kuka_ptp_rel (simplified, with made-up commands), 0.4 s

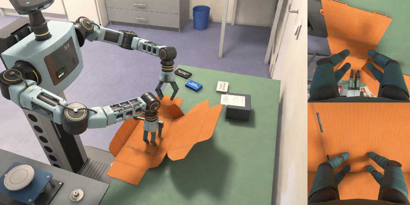R joints 70 9 -87 62 73 -81 -36, 528 -26 818, 0 0 -100, 1 100 0, 42, tips 18 -28 131, 19 30 131, -19 28 131, -19 -29 131. L joints 39 46 -39 92 76 -83 -142, 512 216 871, 8 -40 -91, 98 18 1, 40, tips 19 28 131, 19 -28 131, -19 -28 131, -19 28 131. Torso joints 699. Base. Camera 896 -790 1770, -31 69 -65, 93 36 -7

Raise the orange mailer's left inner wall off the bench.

R: PTP_REL {A1 -0.06, A2 -0.11, A3 0.01, A4 -0.39, A5 0.05, A6 0.10, A7 -0.27}
R: GRIP(27.0)
R: SET_thumb({thumb_x 0.6, thumb_y 0.9, thumb_z 0.2})
R: SET_index({index_x 0.0, index_y -1.2, index_z 0.0})
L: PTP_REL {A1 -16.05, A2 18.29, A3 3.70, A4 22.01, A5 -8.01, A6 15.72, A7 19.77}
L: GRIP(39.5)
